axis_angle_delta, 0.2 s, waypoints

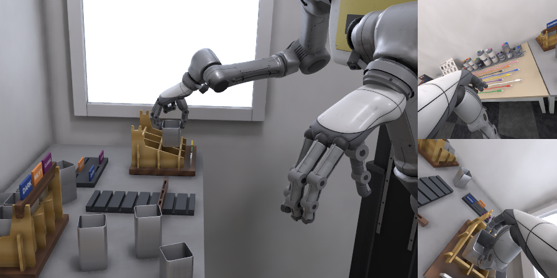R 233 -647 163, -12 -18 -98, 85 -53 -1, 52, tips 13 17 134, 25 85 135, 7 85 135, -11 46 60. L 445 199 322, 0 0 -100, -100 0 0, 104, tips 9 10 133, 25 -112 135, 6 -113 135, -11 -113 131. Base. Camera 852 540 560, -51 -80 -31, -85 53 4

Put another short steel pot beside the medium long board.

right position: 0.4 0.0 -1.4; rotation: 0.56 -0.68 -0.48 1.2; gripper: 3.8; thumb: 0.1 2.2 -0.4; index: -0.1 -1.1 -0.2; middle: 0.0 -1.1 -0.3; ring: 0.0 -0.1 0.1
left position: 0.0 0.0 0.0; rotation: -0.74 -0.67 -0.02 0.1
base: 0.0 0.0 0.0
